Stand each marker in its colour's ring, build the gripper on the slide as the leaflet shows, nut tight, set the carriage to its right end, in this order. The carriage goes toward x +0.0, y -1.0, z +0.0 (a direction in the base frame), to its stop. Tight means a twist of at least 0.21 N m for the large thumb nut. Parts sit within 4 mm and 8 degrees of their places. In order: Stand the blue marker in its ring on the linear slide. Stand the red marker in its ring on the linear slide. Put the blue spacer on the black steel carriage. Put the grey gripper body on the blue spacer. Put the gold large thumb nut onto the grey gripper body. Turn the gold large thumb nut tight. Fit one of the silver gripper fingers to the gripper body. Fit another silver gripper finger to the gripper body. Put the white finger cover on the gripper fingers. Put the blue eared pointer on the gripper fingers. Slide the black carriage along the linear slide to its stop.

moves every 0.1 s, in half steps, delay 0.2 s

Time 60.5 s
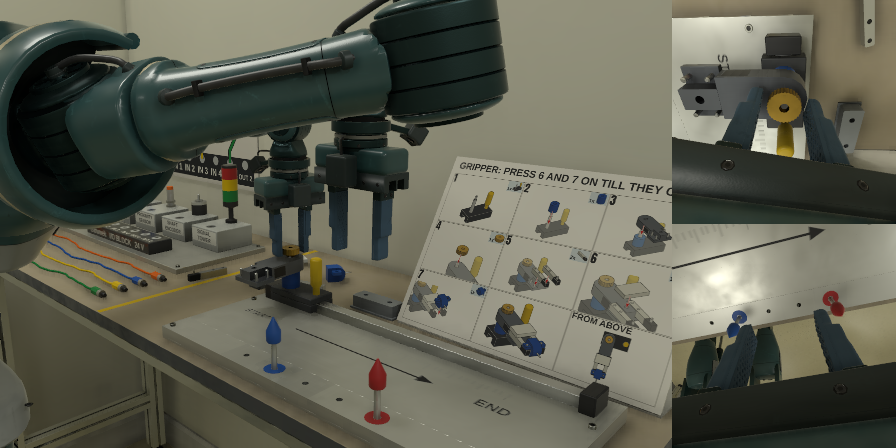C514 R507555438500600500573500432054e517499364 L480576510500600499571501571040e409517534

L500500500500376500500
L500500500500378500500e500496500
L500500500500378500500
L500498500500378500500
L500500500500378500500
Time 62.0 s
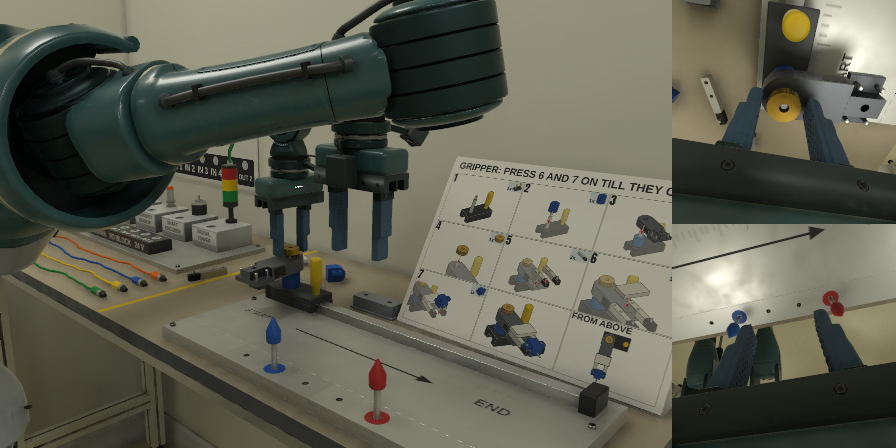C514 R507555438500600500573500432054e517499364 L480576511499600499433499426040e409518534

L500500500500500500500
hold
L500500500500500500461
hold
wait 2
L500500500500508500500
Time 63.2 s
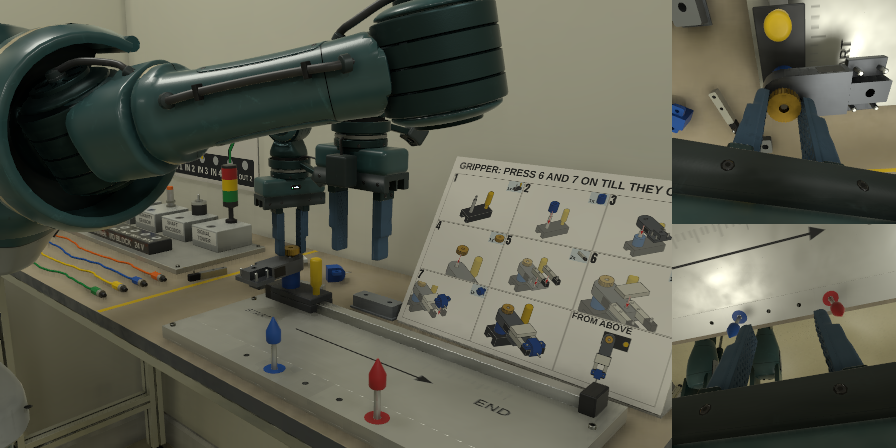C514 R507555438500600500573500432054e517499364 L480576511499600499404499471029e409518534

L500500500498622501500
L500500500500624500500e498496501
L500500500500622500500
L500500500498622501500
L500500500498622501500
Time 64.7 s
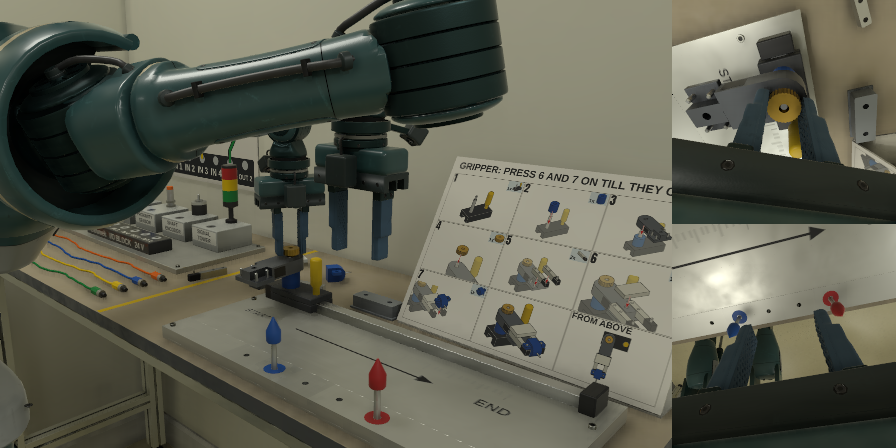C514 R507555438500600500573500432054e517499364 L480577511500600499599500512029e409518534

L500500500500622500500
L500500500500622500500e504496499
L500500500500624500500
L500500500500624500500
L500500500498622501500
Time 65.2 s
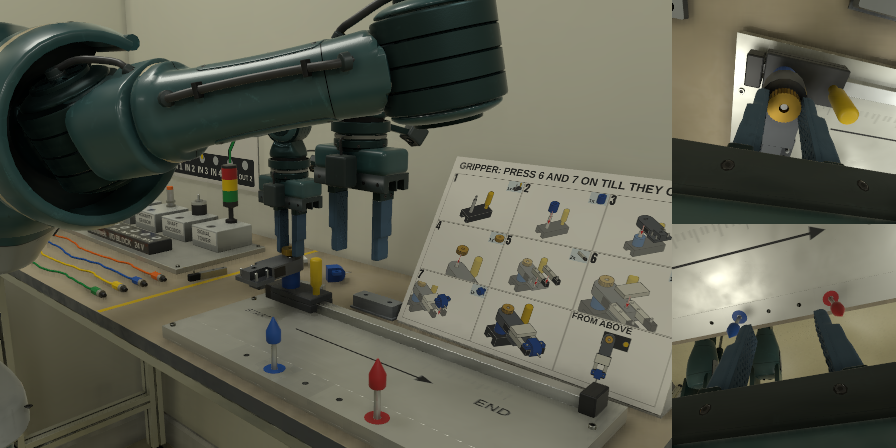C514 R507555438500600500573500432054e517500364 L480577511500600499555499416029e409517534

L500500500498614501500e502496499
L500500500500574500500
L500500500500530500500
hold
hold
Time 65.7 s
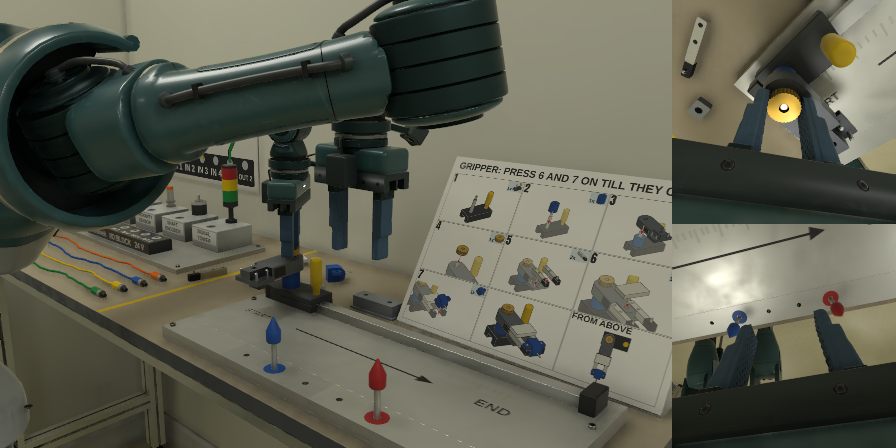C514 R507555438500600500573500432054e517499364 L480577511499600499481499402029e409517534

L500500500500500500511
hold
hold
hold
L500500500500492500500
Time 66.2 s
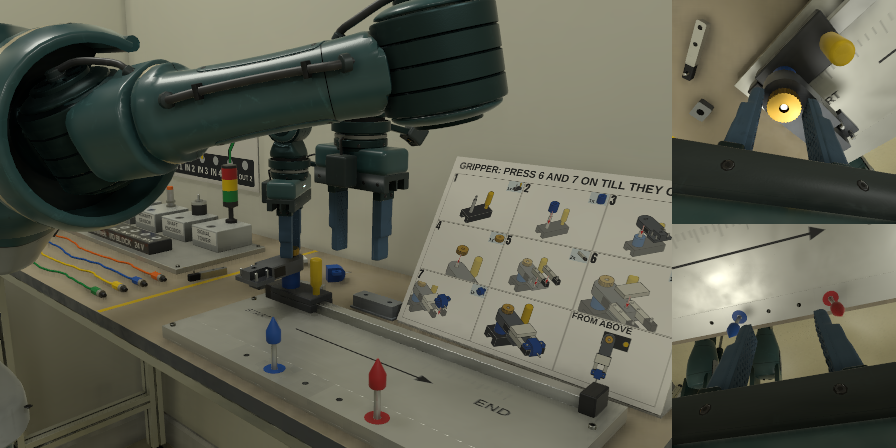C514 R507555438500600500573500432054e517499364 L480577511499600499480499402040e409517534

L500500500500450500500
L500500500500406500500
L500500500500384500500e500500500
L500500500500380500500
L500500500502380499500e498494501
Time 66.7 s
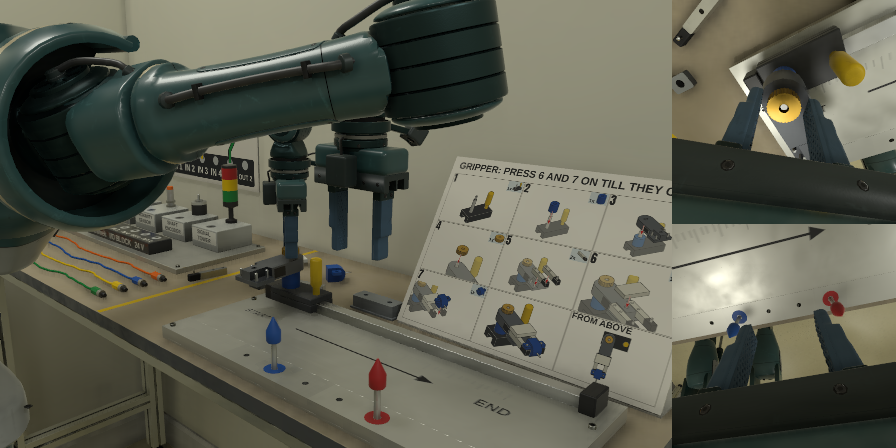C514 R507555438500600500573500432054e517499364 L480577511499600499535499406040e409517534

L500500500501380502500
L500498500500380500500
L500500500500378500500
L500500500502380499500e500500500
L500500500501380502500
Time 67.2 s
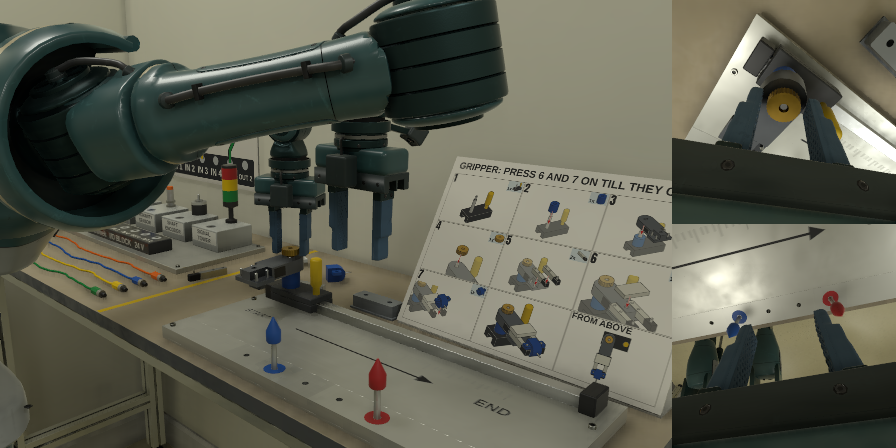C514 R507555438500600500573500432054e517499364 L480577511500600499599500488040e409518534

L499500498500380500500e498494501
L500502500500378500500
L500500500502380499500
L500498500500380500500e500500500
L500500500500378500500
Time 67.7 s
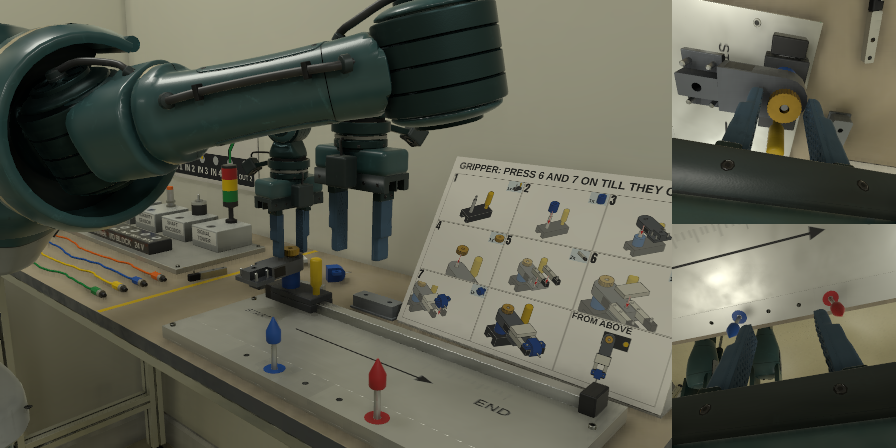C514 R507555438500600500573500432054e517499364 L480577511500600499557501582040e409517534

L501500502500378500500
L500502500500380500500e500500500
L500500500500380500500
L500500500502380499500
L500500500500378500500e500502500
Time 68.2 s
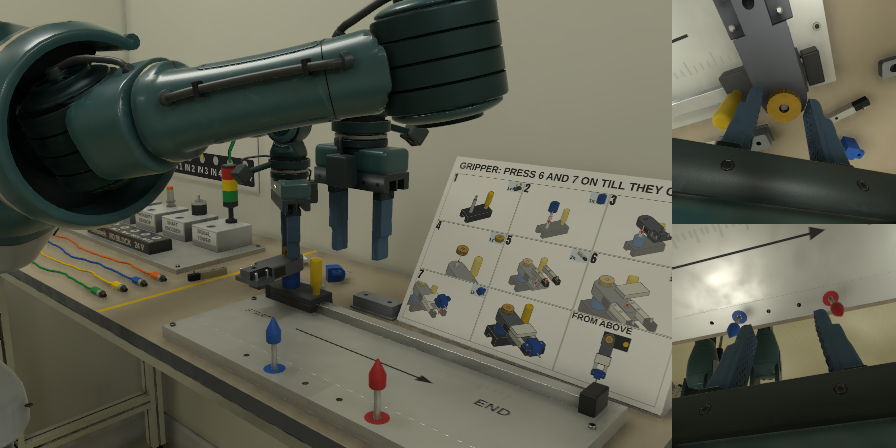C514 R507555438500600500573500432054e517499364 L480576511500600499444501583040e409517534

L498500501500378500500
L500500500500380500500e500498500
L499500498500380500500
L500500500500388500500
L500500500501428502500
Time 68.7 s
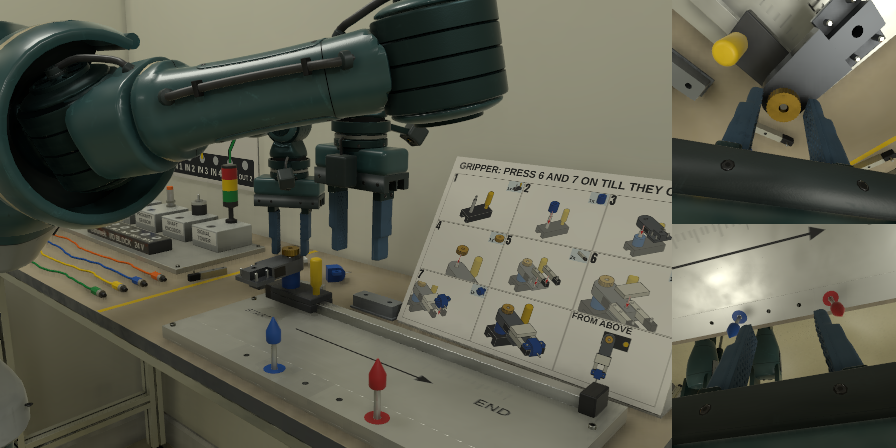C514 R507555438500600500573500432054e517499364 L480576511499600499401499489040e409518534

L500500500500472500500
hold
L500500500500500500500
hold
L500500500500500500461
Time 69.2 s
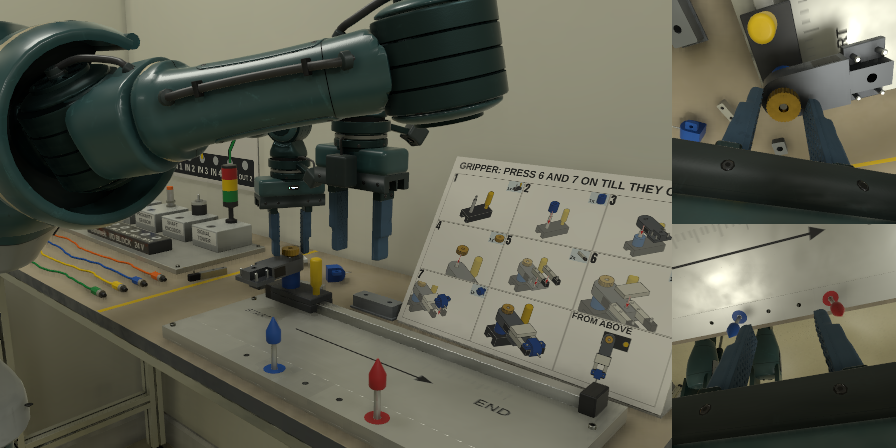C514 R507555438500600500573500432054e517499364 L480577511499600499405499467040e409519534

hold
hold
hold
L500500500500508500500
L500500500500548500500e498490501
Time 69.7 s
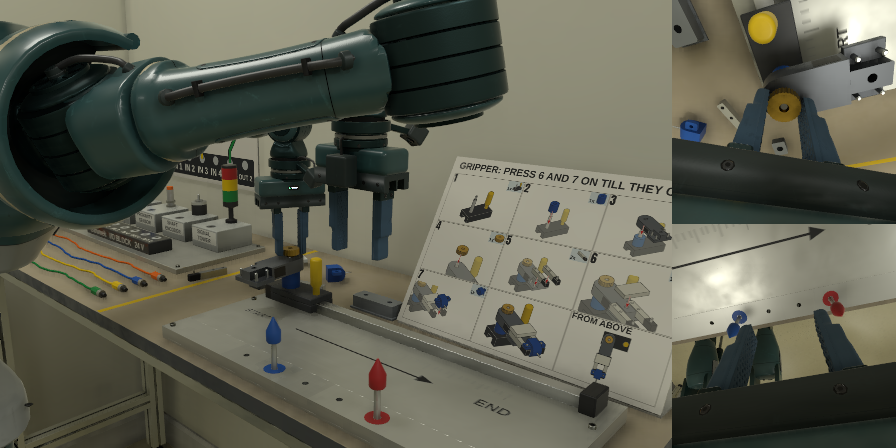C514 R507555438500600500573500432054e517499364 L480577511499600499405499467029e409518534

L500500500500592500500
L500500500500616500500
L500500500500622500500
L500500500500622500500e500498500
L500500500498620501500
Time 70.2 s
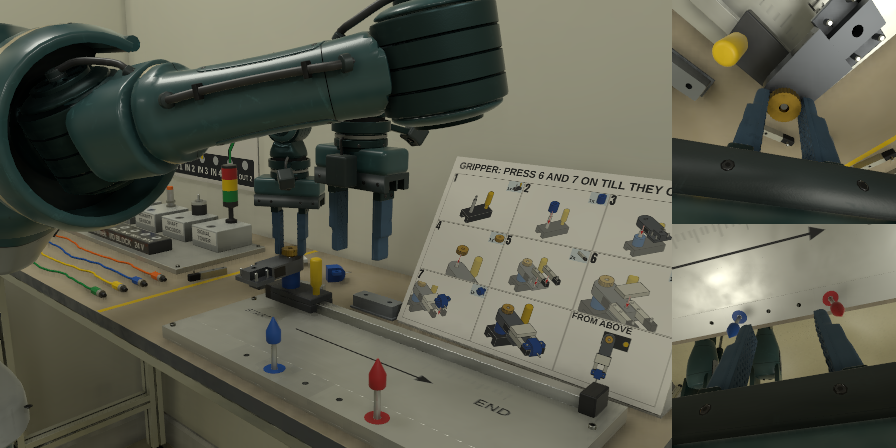C514 R507555438500600500573500432054e517499364 L480577511500600500409500543029e409518534

L499500498498620501500
L500500500498620501500e500496500
L500500500500622500500
L500500500500622500500
L500500500498620501500
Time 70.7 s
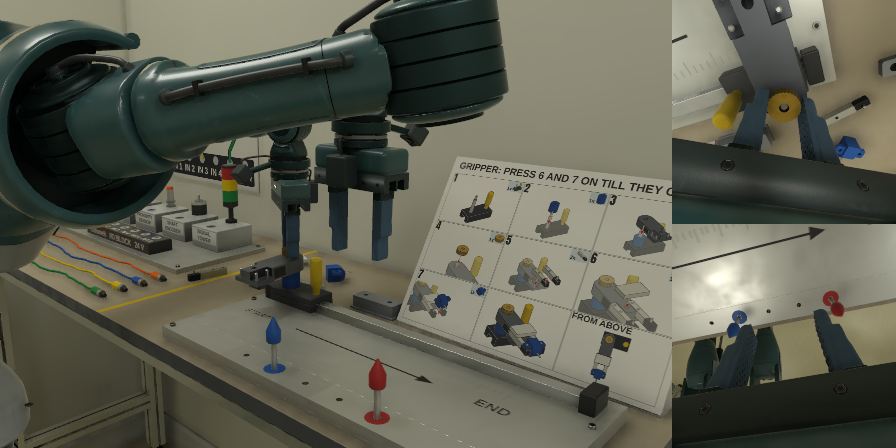C514 R507555438500600500573500432054e517499364 L480577511500600499496501600029e409517534

L498500501498620501500e500498500
L498500501498622501500
L498500501498622501500
L498500501498620501500e500498500
L498500501498620501500
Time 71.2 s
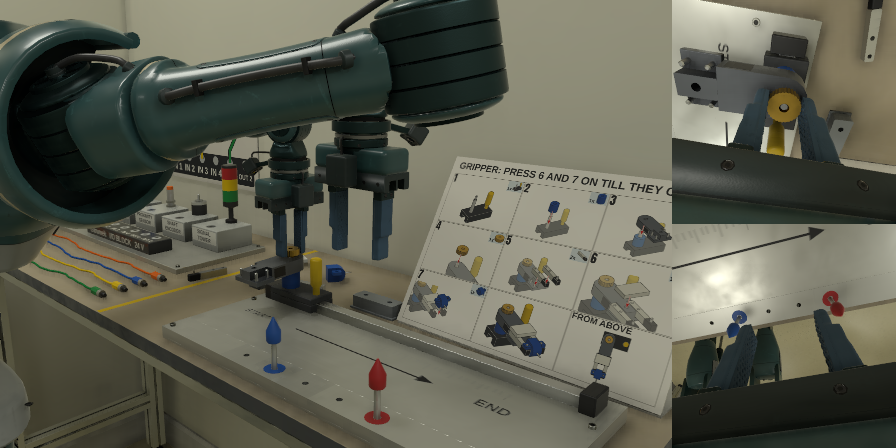C514 R507555438500600500573500432054e517499364 L480577511500600499587501550029e409518534

L498500501500620500500
L498500501500620500500
L498500501498622501500e500496500
L500500500500622503500
L500500500500620500500
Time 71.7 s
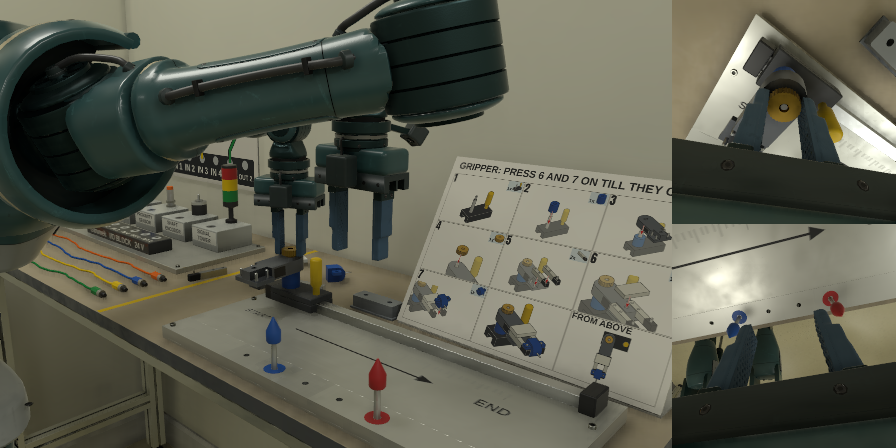C514 R507555438500600500573500432054e517499364 L480577510500600499584500446029e409517534

L500500500500620500500e500498500
L500500500500622500500
L500500500500614500500
L500500500500572500500
L500500500500528500500
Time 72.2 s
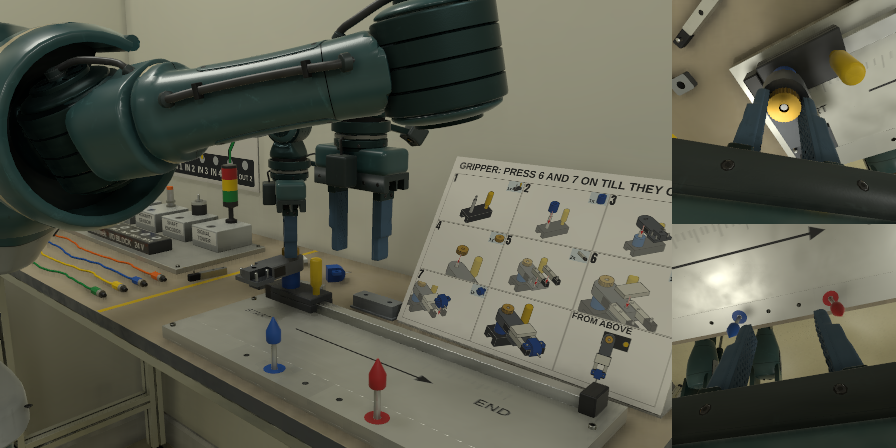C514 R507555438500600500573500432054e517499364 L480577511499600499486499401029e409517534

hold
hold
L500500500500500500511
hold
hold
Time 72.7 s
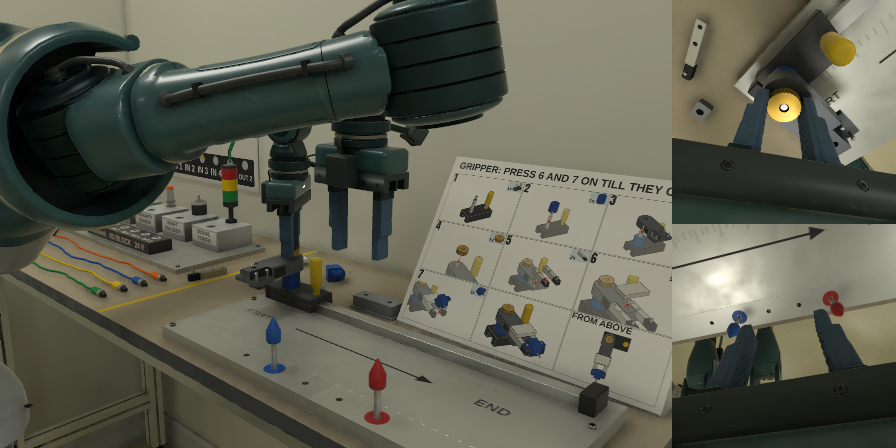C514 R507555438500600500573500432054e517499364 L480577511499600499481499402034e409517534

hold
L500500500500492500500
L500500500500452500500e500496500
L500500500500408500500
L500500500500384500500e500498500
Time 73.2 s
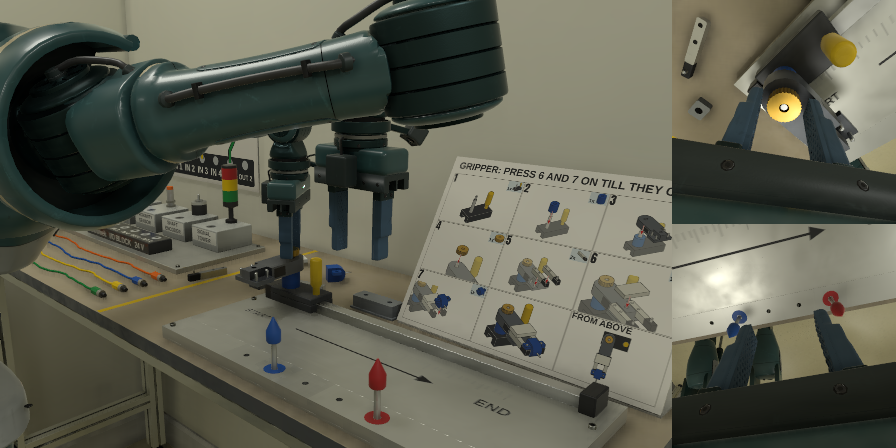C514 R507555438500600500573500432054e517499364 L480577511499600499494499400040e409517534

L500500500500378500500
L500500500500378500500e498494501
L500502500500380500500
L500500500503380500500
L500498500501380502500
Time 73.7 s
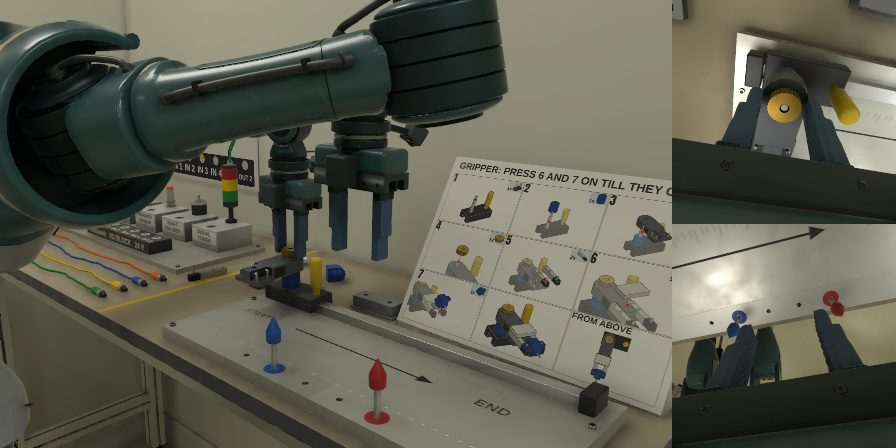C514 R507555438500600500573500432054e517499364 L480577511500600498585500447040e409517534

L500500500500380500500e500500500
L500500500502378499500
L500500500502378499500
L500500500500380500500e500498500
L500500500500380500500
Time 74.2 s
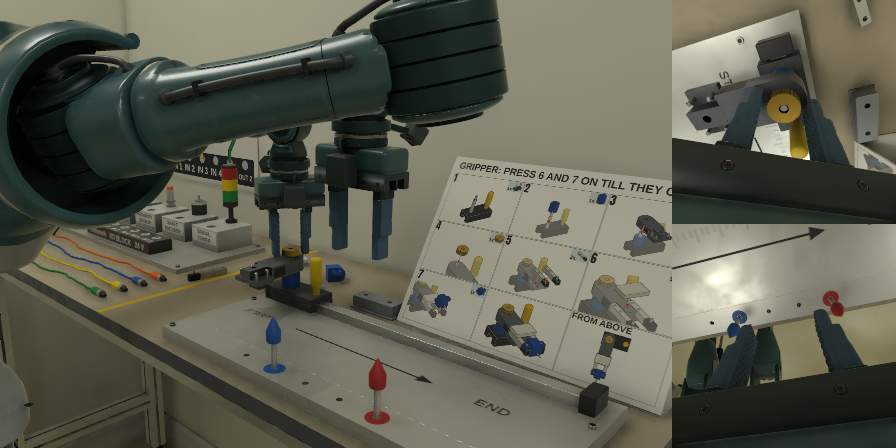C514 R507555438500600500573500432054e517499364 L480577511500600499586501551040e409518534

L500500500500380500500
L500500500500378500500e500500500
L500500500500378500500
L500500500502380499500
L500500500502380499500e500502500
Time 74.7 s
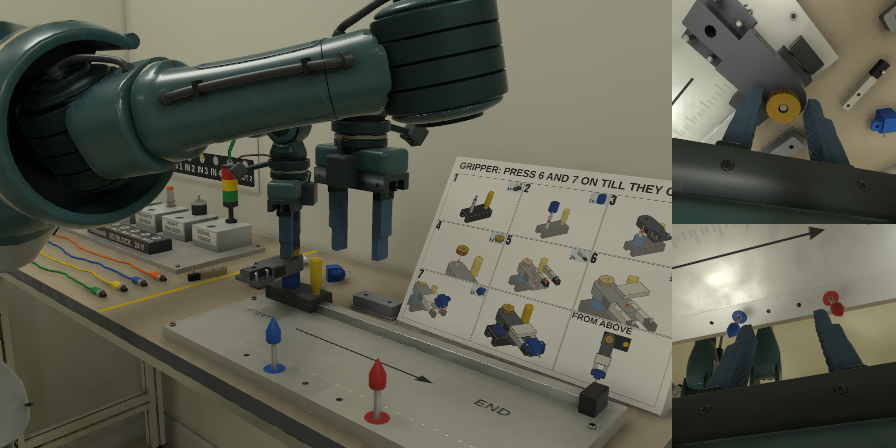C514 R507555438500600500573500432054e517499364 L480577511499600499495501600040e409517534

L500500500500380500500
L500500500500378500500e500496500
L500500500500378500500
L500500500500380500500
L500500500500380500500e500498500
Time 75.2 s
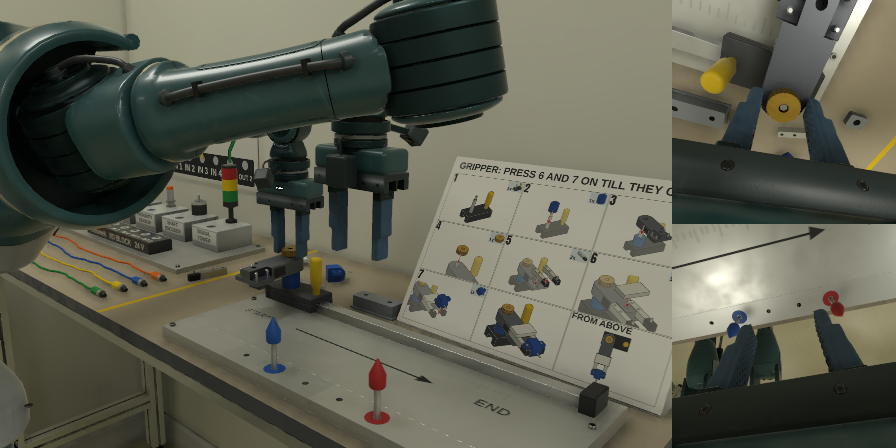C514 R507555438500600500573500432054e517499364 L480577511499600500409500541040e409517534

L500500500500388500500
L500500500502428499500
L500500500500472500500
hold
L500500500500500500500
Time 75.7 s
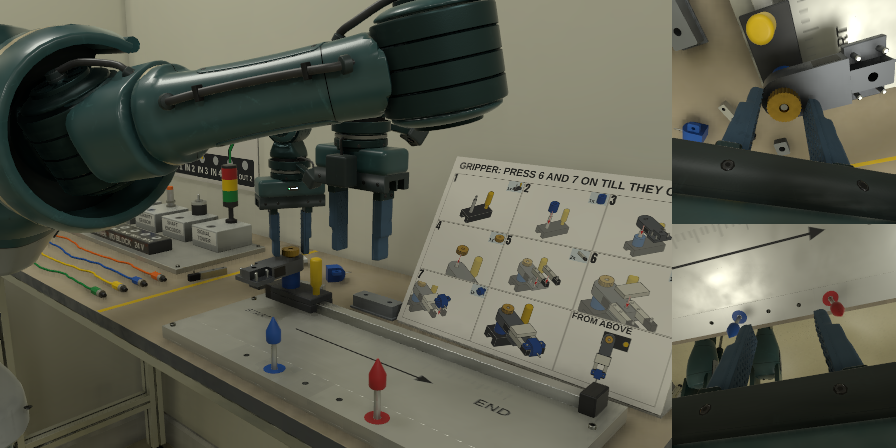C514 R507555438500600500573500432054e517499364 L480577511499600499405499468040e409518534

hold
hold
L500500500500500500461
hold
hold
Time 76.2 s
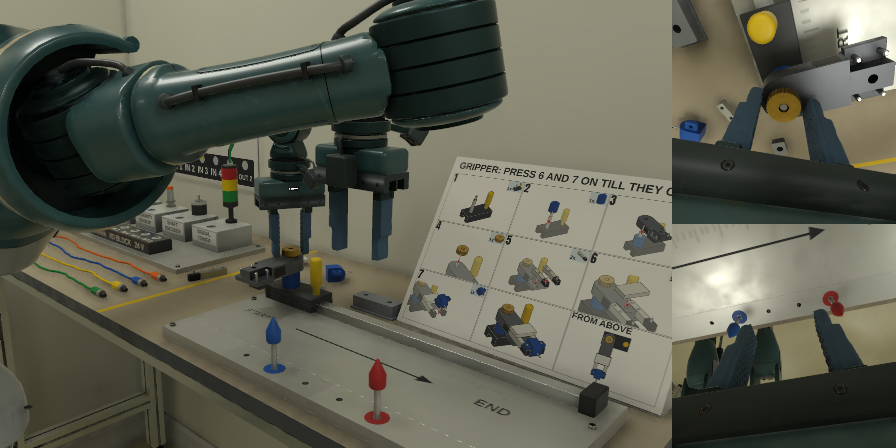C514 R507555438500600500573500432054e517499364 L480577511499600499405499467035e409518534

hold
L500500500500508500500
L500500500500546500500
L500498500500588500500
L500498500500610500500
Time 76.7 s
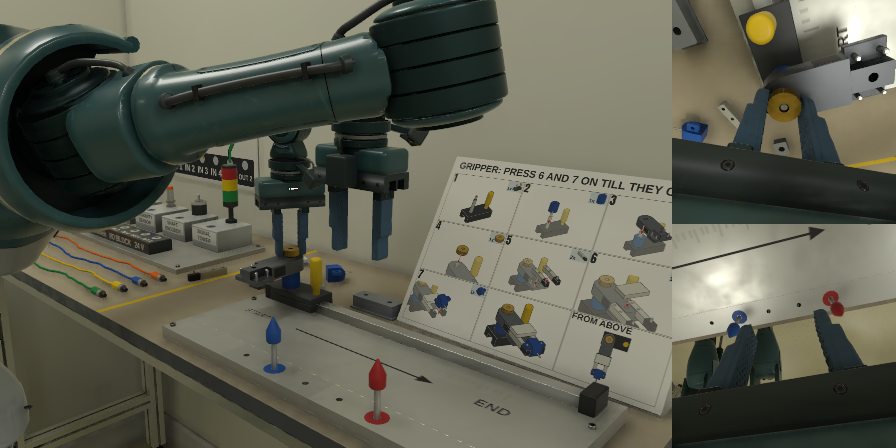C514 R507555438500600500573500432054e517499364 L480577511499600499402499480029e409518534

L500498500498614501500e500492500
L500498500498614501500
L499498498500614500500
L499498498500614500500
L499498498498614501500
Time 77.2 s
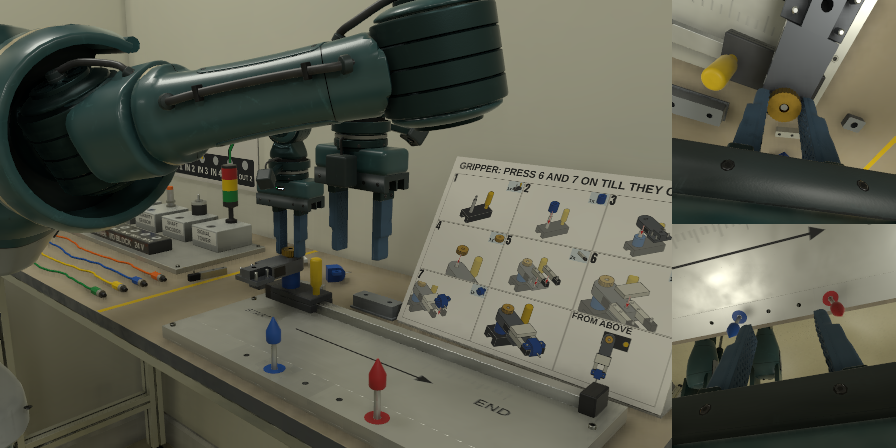C514 R507555438500600500573500432054e517499364 L480577511500600499431500572029e409518534

L500498500498616501500e502496499
L498498501498616501500
L498498501500614500500
L498498501500614500500
L498498501500614500500e498496501
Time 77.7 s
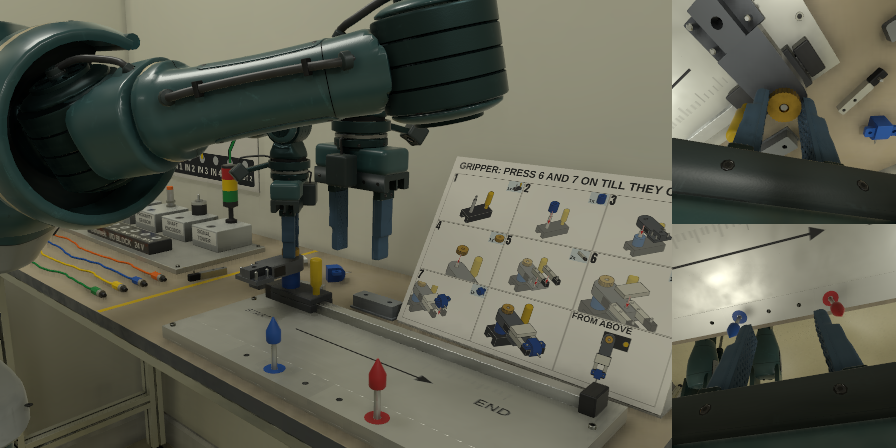C514 R507555438500600500573500432054e517499364 L480577511500600499527501596029e409518534

L498498501498614501500
L498498501498614501500
L498498501500614500500e504494499
L498498501500616500500
L498498501500616500500
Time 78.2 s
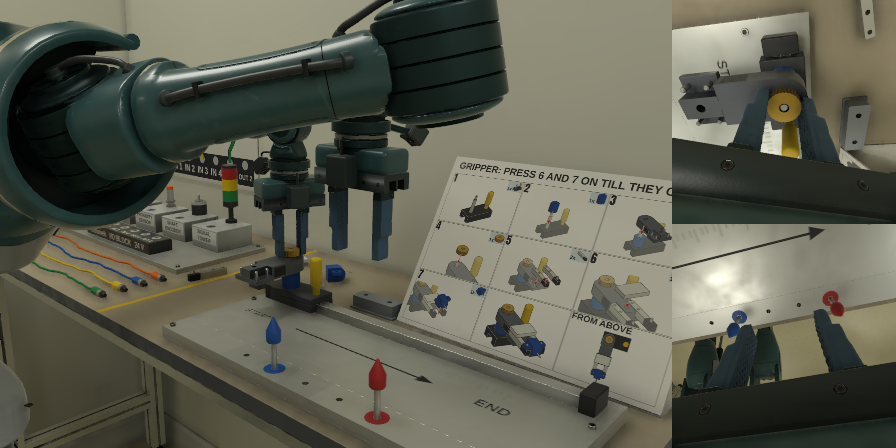C514 R507555438500600500573500432054e517499364 L480577510500600499596501527029e409517534

L500498500500618500500
L499498498500610503500
L499500498501570502500
L499500498500530500500
hold
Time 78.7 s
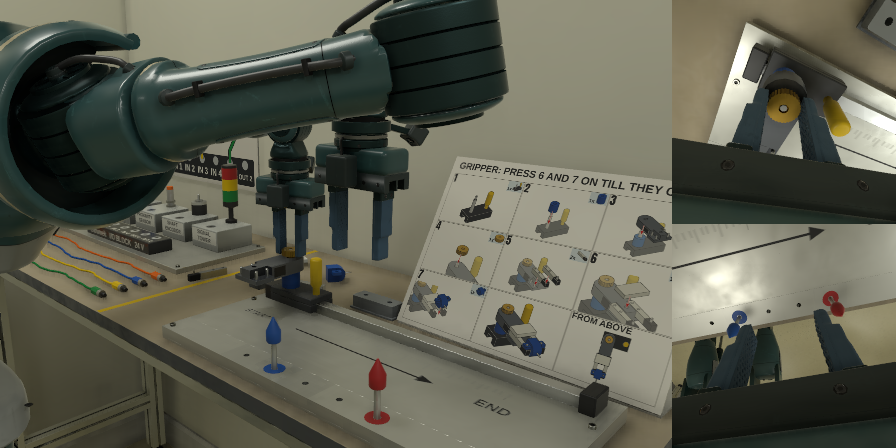C514 R507555438500600500573500432054e517499364 L480577511500600499580500440030e409518534

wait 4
L499500498
Le500494500
hold
hold
hold
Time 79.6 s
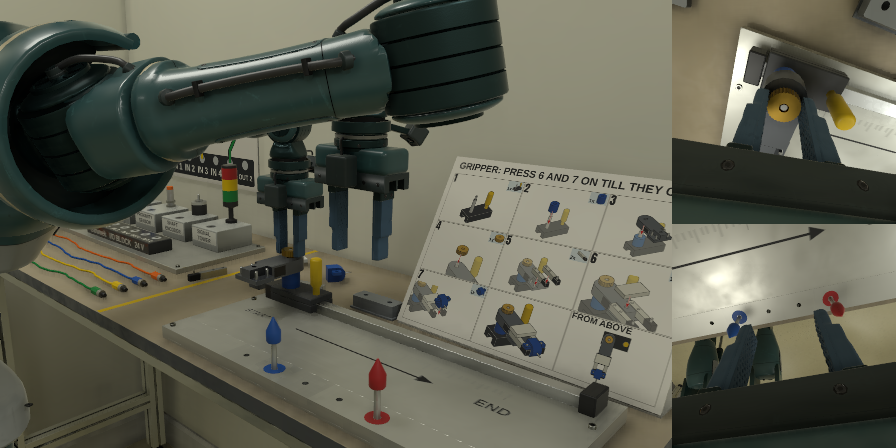C514 R507555438500600500573500432054e517498364 L480577511500600499579500438029e409517534

L499500498500500500510
hold
hold
hold
hold
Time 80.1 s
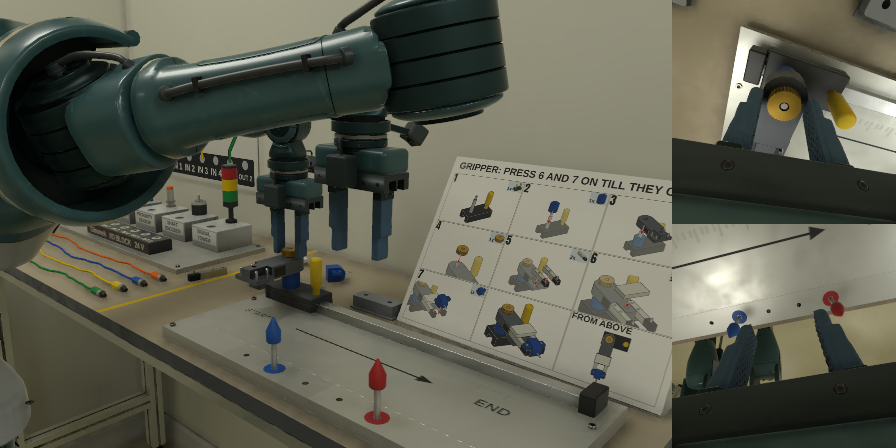C514 R507555438500600500573500432054e517498364 L480577510500600499579500438039e409517534

hold
L500486500
L500472500
L500464500
L500470500502500499500
L501482502
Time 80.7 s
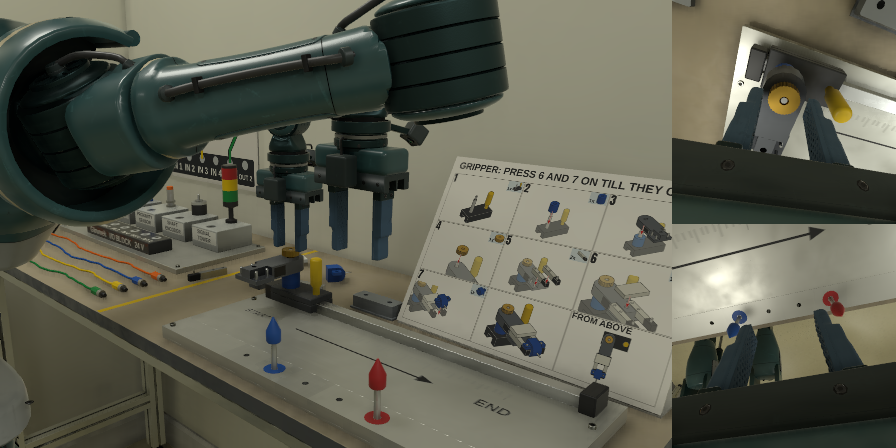C514 R507555438500600500573500432054e517498364 L480572510500600499579500438039e409515534

hold
L500498500
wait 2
B509500500
B525500500
B540499500
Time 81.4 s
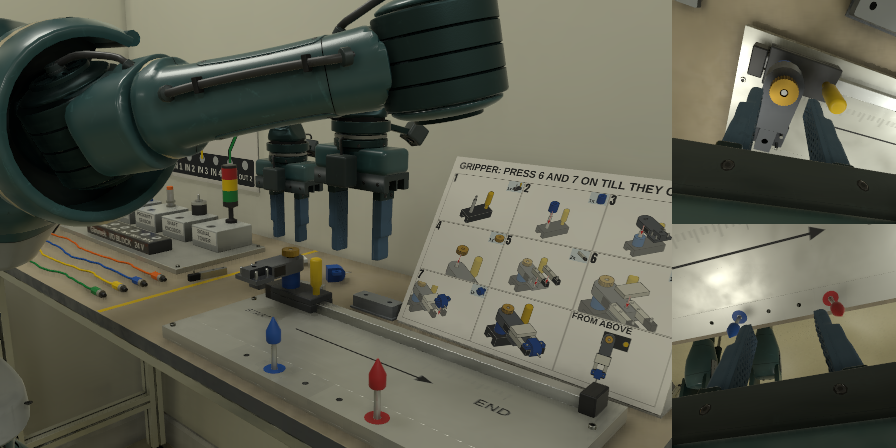C514 R507555438500600500573500432054e518498365 L480570510500600500579499438039e409514535

B546499500
B542499500
B530500500
hold
hold
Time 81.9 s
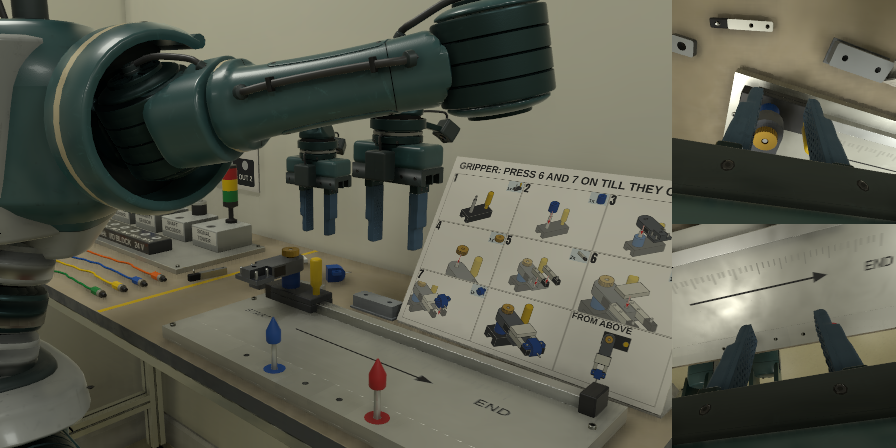C514 R522555452500600500573500432054e532498379 L494570525500600500579500438039e424514549

hold
hold
hold
hold
hold
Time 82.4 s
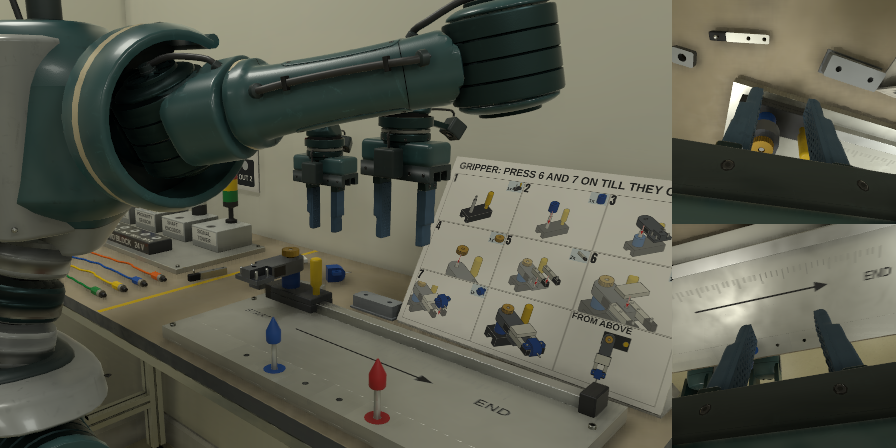C514 R522555453500600500573500432054e532498379 L495570525500600500579500438039e424514549

L482504507500502500493
L465512517
L440518531500504500500
L423522540500508500500
L413526544500510500500
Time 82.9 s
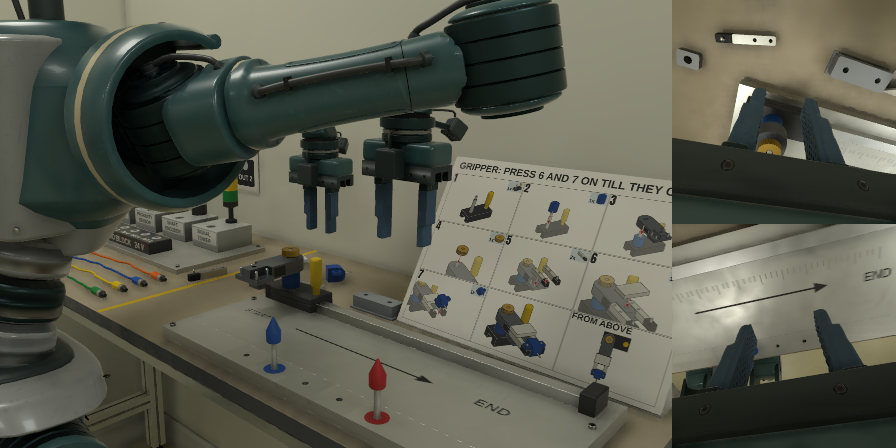C514 R523555453500600500573500432054e532498379 L490571528501600500578500437032e417515553

L409528545498510501500
L407528546500512503500e406504529
L409528547501512502500e405504522
L409526547500512500500e407504515
L407528546498514501500e404504509
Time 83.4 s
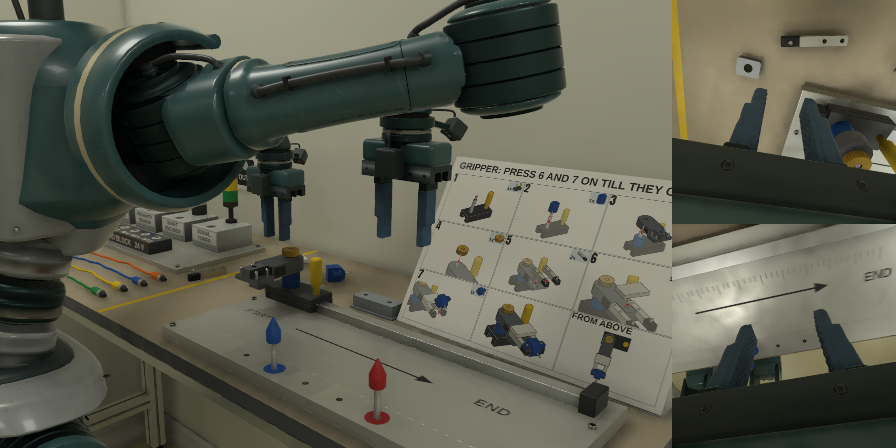C514 R522555453500600500573500432054e532498379 L467578539500600500572500430032e393517562

L407528546500512503500
L409528545501512502500
L415532542500510500500
L422534538500508500500
L443532529
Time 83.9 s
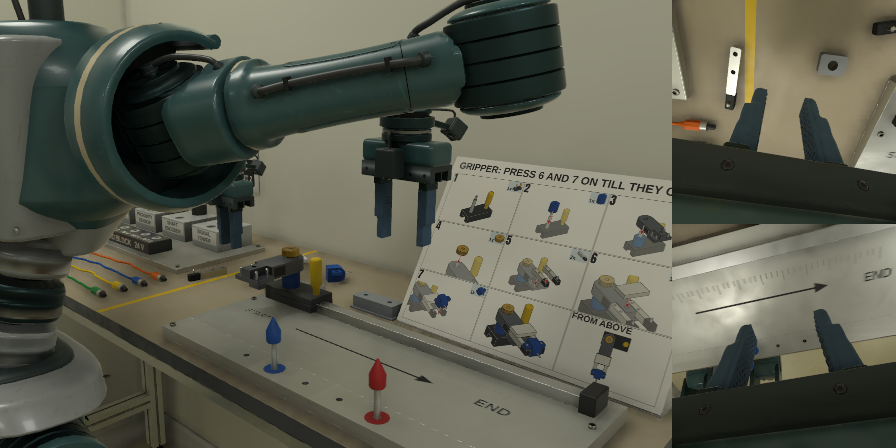C514 R522555453500600500573500432054e532499379 L443586551500600500563500423032e368519562

L465528517501504502500
L485518507
hold
hold
hold
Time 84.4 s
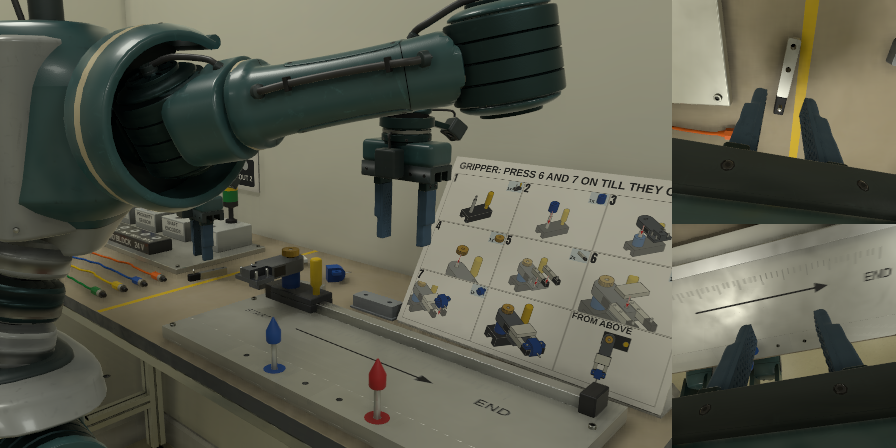C514 R522555453500600500573500432054e532499379 L432592557500600501561500420032e360520560

hold
hold
L501498502
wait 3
L500512500498498501500
L499524498497496500500
L497536497
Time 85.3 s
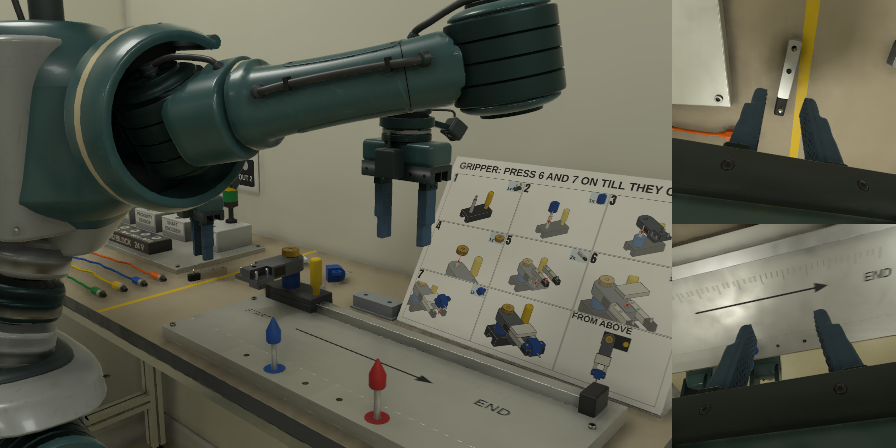C514 R522555453500600500573500432054e532499379 L433593557500600500561500421032e360520560

L497538497
L500534497
L500526500
L500516500
L500506500
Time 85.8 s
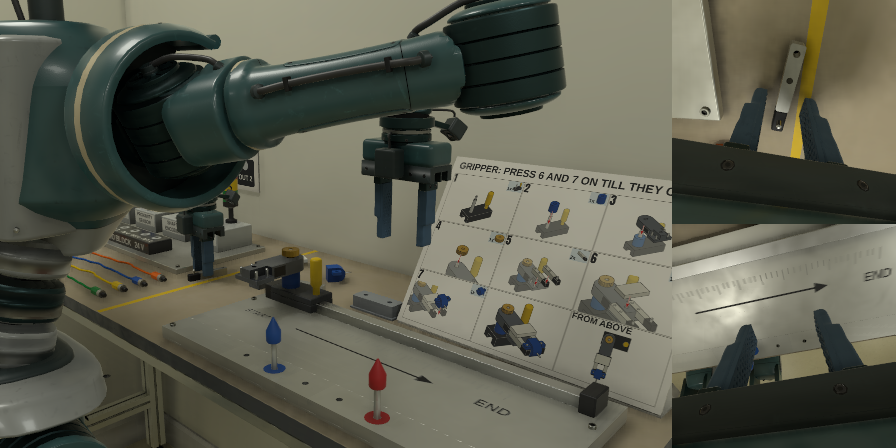C514 R522555453500600500573500432054e532499379 L432601557500600499562499422032e361524560

hold
hold
L500500500500500500468
hold
hold
hold
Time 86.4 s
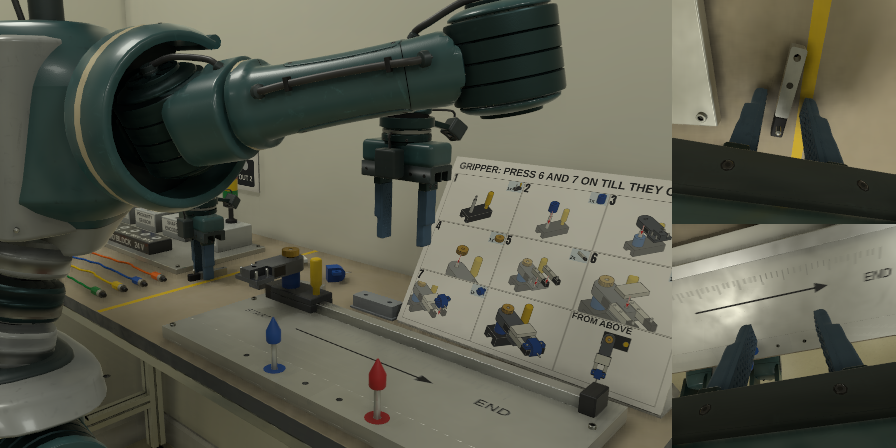C514 R522555453500600500573500432054e532499379 L432602557500600499562499422026e361524560

hold
hold
L500496500
L502482496
L505466485
L516456460502498499500e512480505
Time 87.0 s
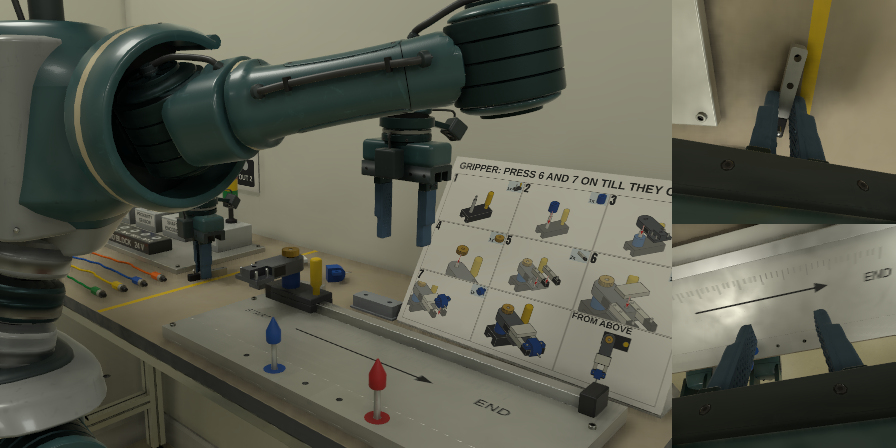C514 R522555453500600500573500432054e532499379 L432601556500600499562499422012e361523560

L527452434502496499500e528484508
L534454415500494500500
L538456406498494501500
L539458405500494500500
L538458403500494500500
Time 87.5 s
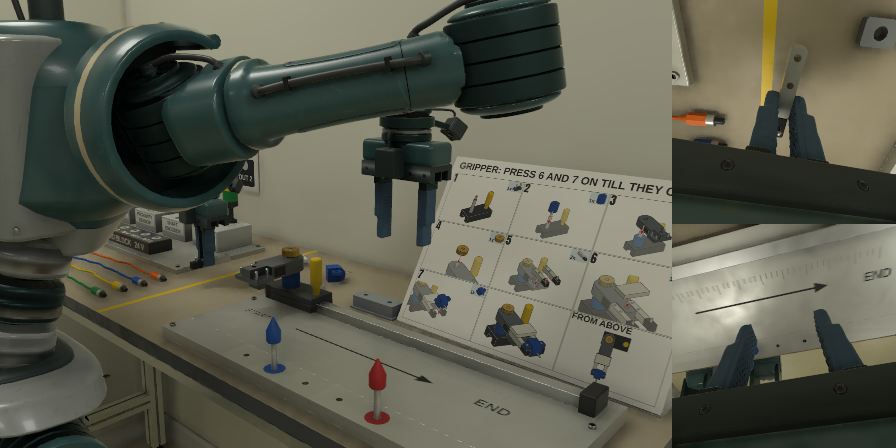C514 R522555453500600500573500432054e533498379 L438590541500600500564500424012e369521562

L537460402500494500500
L537460402498492501500e595488497
L538460403497492500500
L538462403499494498500
L536466405499496498500
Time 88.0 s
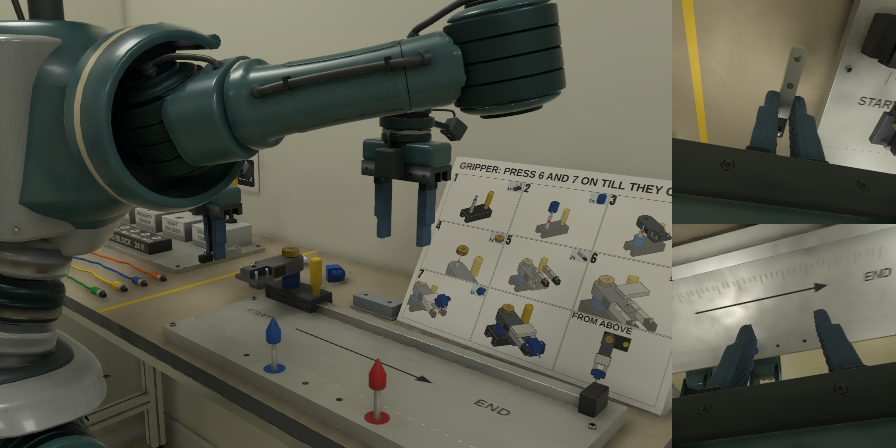C514 R522555453500600500573500432054e532499379 L448579516500600500569501428012e392519562

L535472412500496500500
L526488432
L519502455500498500500
L507506478
L502502493
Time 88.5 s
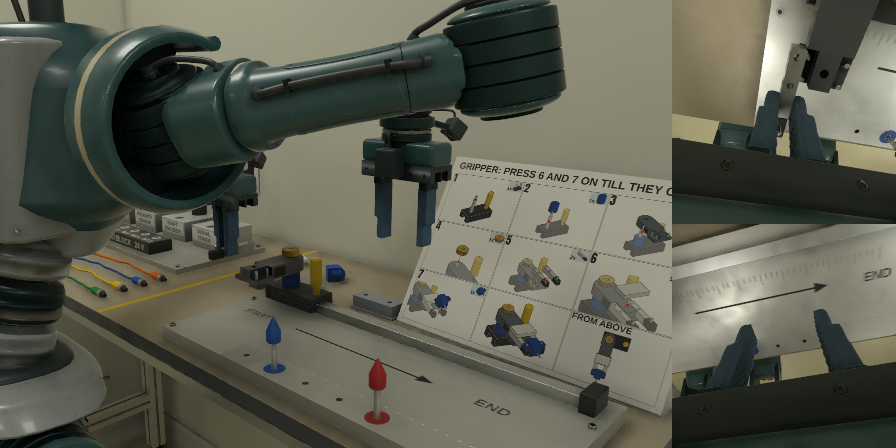C514 R523555453500600500573500432054e532499379 L456573495500600501571501430012e414518555

hold
hold
L501510504498498501500
L501520507
L501524504
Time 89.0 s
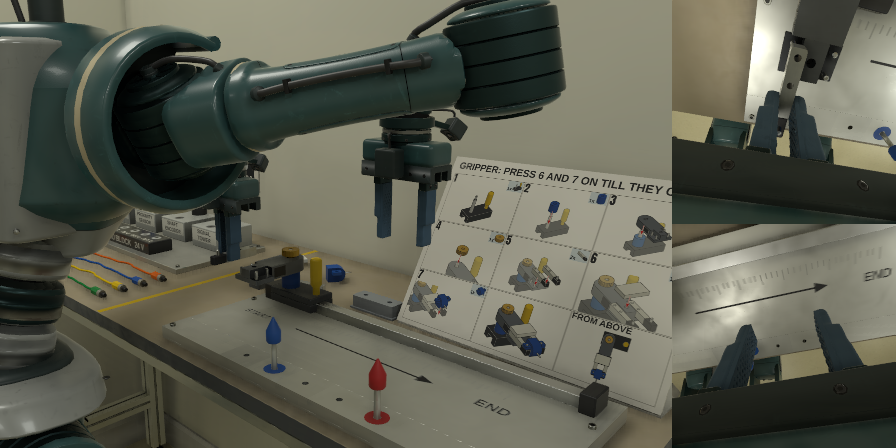C514 R522555453500600500573500432054e532499379 L457574493500600500572500431012e414519555

L500520500
L499520498
L500522500
L500516500
hold
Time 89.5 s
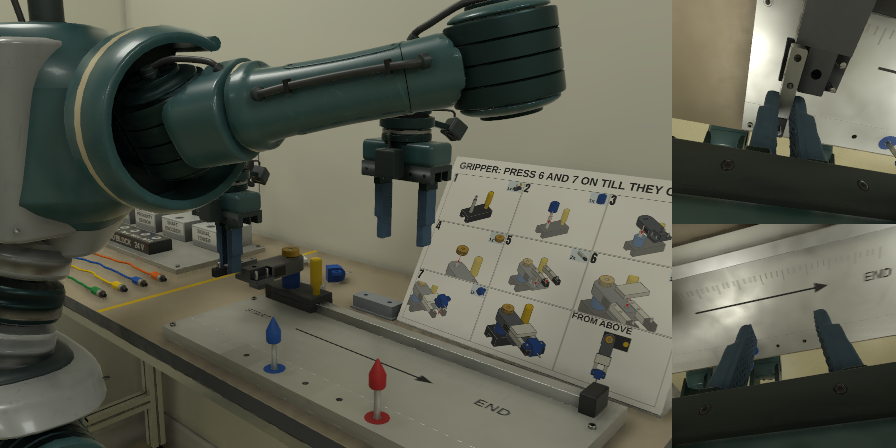C514 R522555453500600500573500432054e532499379 L457580494499600500572501431012e414522555

hold
L500500500500500500511
hold
hold
hold
